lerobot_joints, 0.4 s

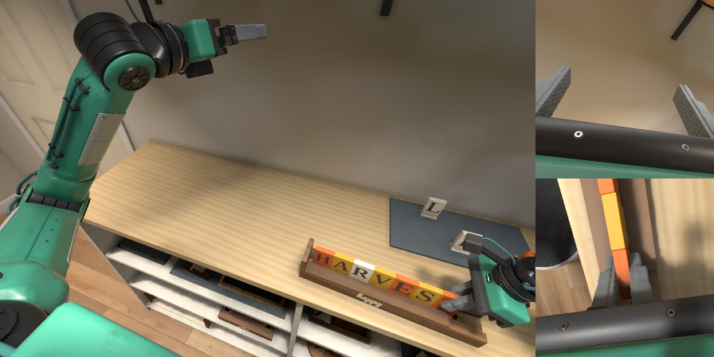R joints 90 67 -105 123 -86 60 -34, 463 -246 73, 1 35 -94, 100 -6 -1, 11. L joints 56 51 -15 131 48 -70 -127, 577 259 494, 93 -35 -7, -31 -90 32, 110. Torso joints 656. Base. Camera 133 30 595, 70 27 -66, 35 -94 0
{"right_j1.pos": 89.9, "right_j2.pos": 67.0, "right_j3.pos": -104.6, "right_j4.pos": 123.2, "right_j5.pos": -86.5, "right_j6.pos": 60.4, "right_j7.pos": -33.8, "right_grip.pos": 10, "left_j1.pos": 56.0, "left_j2.pos": 50.8, "left_j3.pos": -14.9, "left_j4.pos": 131.4, "left_j5.pos": 48.3, "left_j6.pos": -70.1, "left_j7.pos": -126.9, "left_grip.pos": 100, "t1.pos": 656.1, "forward.pos": 0.0, "left.pos": 0.0, "turn_left.pos": 0.0}

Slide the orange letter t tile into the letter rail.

{"right_j1.pos": 89.5, "right_j2.pos": 65.5, "right_j3.pos": -104.4, "right_j4.pos": 123.3, "right_j5.pos": -87.1, "right_j6.pos": 60.0, "right_j7.pos": -32.0, "right_grip.pos": 0, "left_j1.pos": 56.0, "left_j2.pos": 50.8, "left_j3.pos": -14.9, "left_j4.pos": 131.4, "left_j5.pos": 48.4, "left_j6.pos": -70.1, "left_j7.pos": -127.0, "left_grip.pos": 100, "t1.pos": 656.0, "forward.pos": 0.0, "left.pos": 0.0, "turn_left.pos": 0.0}
